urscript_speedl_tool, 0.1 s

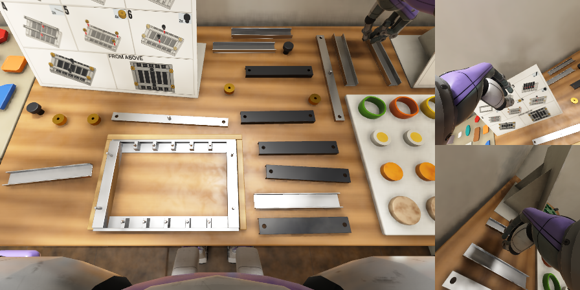R 400 379 452, 0 100 0, 100 0 1, 2, tips 16 39 122, 23 56 124, 6 57 124, -10 40 65. L -162 72 329, 0 100 0, 0 0 -100, 11, tips 15 -34 124, 23 -59 125, 6 -60 125, -10 -40 66. Base. Head 0 69. Camera 435, 0 93 36, 100 0 0

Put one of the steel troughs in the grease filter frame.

speedl(in_tool([-0.029, 0.048, -0.101, 0.00, 0.00, -0.09]), a=5) # right
rq_move(245) # right
set_thumb([0.000, 0.000, 0.000]) # right
set_index([0.000, 0.000, 0.000]) # right
set_middle([0.000, 0.010, 0.003]) # right
set_ring([0.000, 0.000, 0.000]) # right
speedl(in_tool([0.000, 0.000, 0.000, 0.00, 0.00, 0.00]), a=5) # left
rq_move(222) # left
set_thumb([0.000, 0.000, 0.000]) # left
set_index([0.000, 0.000, 0.000]) # left
set_middle([0.000, 0.000, 0.000]) # left
set_ring([0.000, 0.000, 0.000]) # left
set_base([0.000, 0.000, 0.00])
set_head([0.00, 0.00])
